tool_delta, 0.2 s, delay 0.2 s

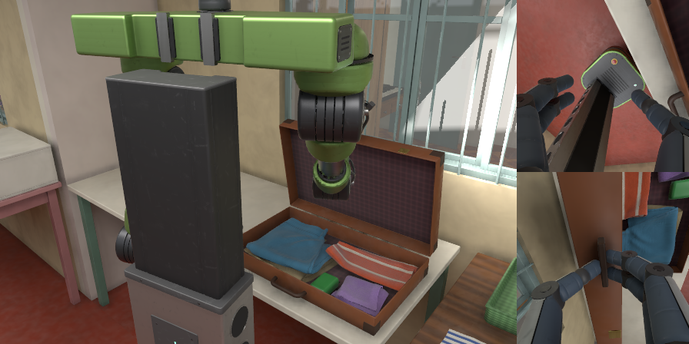R 303 455 1397, 9 98 15, -65 17 -74, 2, tips 0 -9 142, 12 10 145, -12 10 145. L -141 747 1211, -16 98 -11, 97 18 17, 69, tips 0 44 145, 12 -43 147, -12 -42 146. Base. Camera 1699, -1 39 92, 100 2 0

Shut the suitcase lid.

R501538500509501500498t500515493i500486494m500488494 L500500500500500500501t500500500i500500500m500499500 B500500500
